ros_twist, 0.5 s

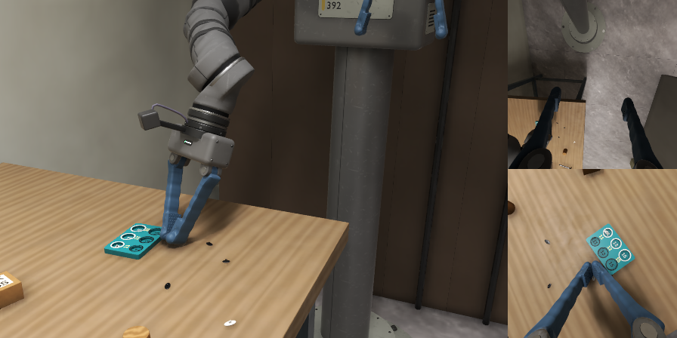R 757 -44 15, 38 -12 -92, -29 -96 0, 0. L 378 174 295, 0 0 -100, 0 100 0, 124. Camera 1295 392 365, -82 -46 -34, -48 87 0

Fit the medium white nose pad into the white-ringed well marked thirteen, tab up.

right_twist: {linear: {x: -0.056, y: 0.018, z: -0.001}, angular: {x: 0.07, y: 0.20, z: 0.00}}
right_gripper: {position: 0.000}
left_twist: {linear: {x: 0.000, y: 0.000, z: 0.000}, angular: {x: 0.00, y: 0.00, z: 0.00}}
left_gripper: {position: 0.124}
